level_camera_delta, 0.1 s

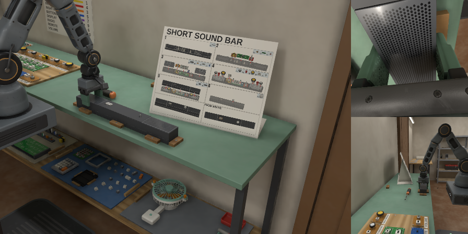R -327 653 1379, 0 100 0, -58 -1 -81, 59. Base. Camera 695, 2 46 89, 100 -4 0

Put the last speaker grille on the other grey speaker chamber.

R501500501500501500511
